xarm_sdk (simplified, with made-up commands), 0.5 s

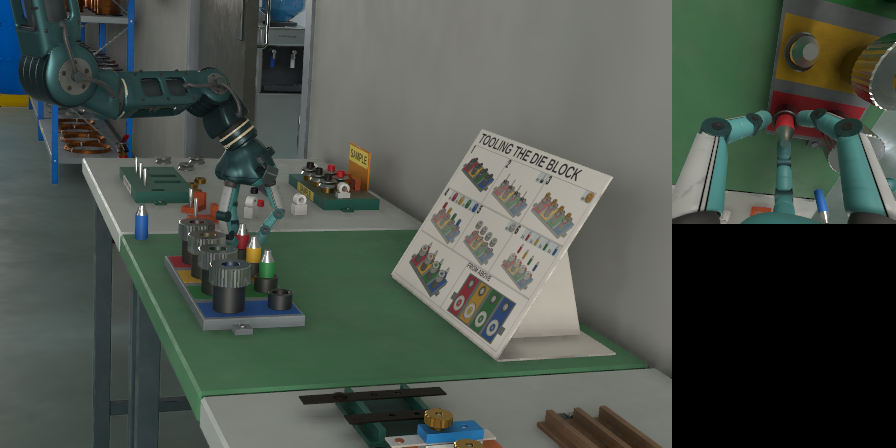R 439 121 859, -1 0 -100, -95 32 1, 35, tips 0 -26 152, 23 13 152, -22 13 152. Base. Camera 25 -1561 1296, 31 92 -23, 95 -31 6
arm.set_servo_cartesian([439.5, 121.2, 858.5, 179.6, 0.0, -109.0])
arm.set_gripper_position(202)
arm.move_thumb(0.0, -25.9, 151.9)
arm.move_index(22.5, 13.0, 151.9)
arm.move_middle(-22.3, 12.9, 152.4)
base.move(0.0, 0.0, 0.0)

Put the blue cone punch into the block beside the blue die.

arm.set_servo_cartesian([438.6, 124.4, 893.8, 179.6, 0.0, -108.4])
arm.move_thumb(0.0, -26.0, 151.9)
arm.move_index(23.5, 13.1, 151.8)
arm.move_middle(-22.1, 12.8, 152.9)
base.move(-0.1, 0.0, 0.0)
